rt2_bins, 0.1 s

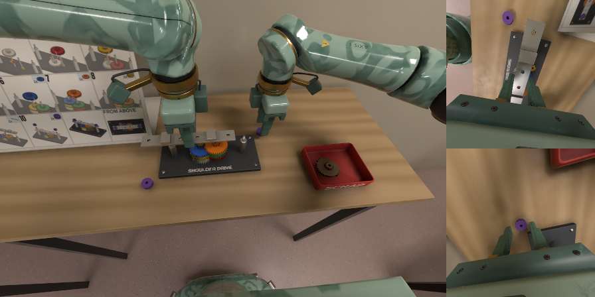R 526 -143 36, 0 0 -100, -100 0 0, 37. L 449 45 105, 0 1 -100, 100 1 0, 27. Base. Camera 201 -6 404, 57 -5 -82, -9 -100 0

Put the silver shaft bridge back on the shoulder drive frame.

0 128 128 128 128 128 128 170 130 119 126 128 128 128 213 128 128 128
